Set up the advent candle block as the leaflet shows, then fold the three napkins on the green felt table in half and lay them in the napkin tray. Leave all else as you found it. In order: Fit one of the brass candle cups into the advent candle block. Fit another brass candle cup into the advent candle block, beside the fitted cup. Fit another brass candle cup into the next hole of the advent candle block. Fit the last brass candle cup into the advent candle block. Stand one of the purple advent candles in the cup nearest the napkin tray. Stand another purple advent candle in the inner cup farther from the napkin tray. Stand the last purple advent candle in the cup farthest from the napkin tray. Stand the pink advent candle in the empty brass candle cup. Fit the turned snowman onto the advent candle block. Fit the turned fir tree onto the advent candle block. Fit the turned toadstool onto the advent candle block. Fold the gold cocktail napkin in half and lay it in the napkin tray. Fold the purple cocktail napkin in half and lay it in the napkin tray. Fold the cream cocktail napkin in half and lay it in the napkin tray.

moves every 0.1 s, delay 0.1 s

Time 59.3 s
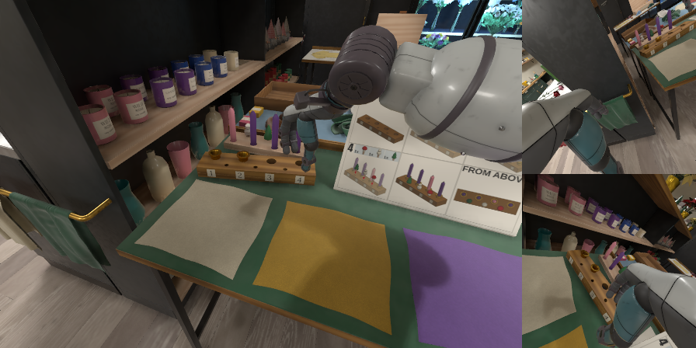C537 R524573364500600501465499594060t521518653i530598654m506598654e635538286 L353571295500600501493501400119t521513652i530370654m506370654e339587183 E504537

R540501478499508499500e526496469
R541500479499508499500e526495467
R541499480499508500500e527496464
R541500480499508500500
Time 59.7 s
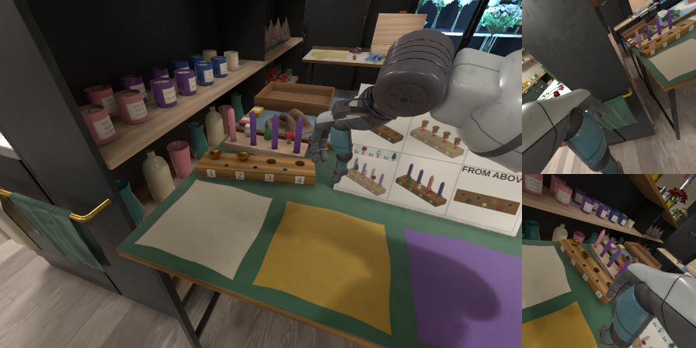C537 R538574355500600500475500597060t521518653i530598654m506598654e646538273 L353571295500600501493501400119t521513652i530370654m506370654e339587182 E504537

R542500481500508500500
R542500481500508500500
R542500481499507500500
R541500481499506499500e519497460
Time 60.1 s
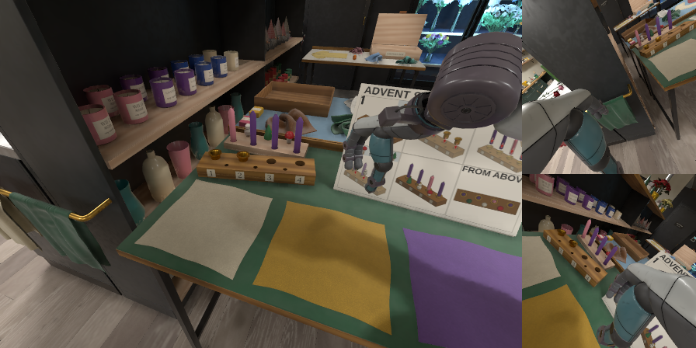C537 R557573346499600501487499599060t521518653i530598654m506598654e656538257 L353571295500600501493501400119t521513652i530370654m506370654e339587182 E504537

R541501481499506499500e518495458
R541500482500506500500
R541500482500506500500
R542500481500506500500
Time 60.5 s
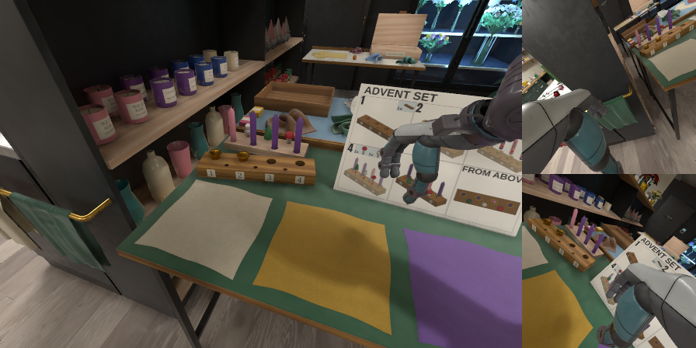C537 R572574339500600500495500600060t521518653i530598654m506598654e664537239 L353571295500600501493501400119t521513652i530370654m506370654e339587183 E504537

R542500482499506500500
R543500482499506500500
R543500483500506500500
R544500483500506499500
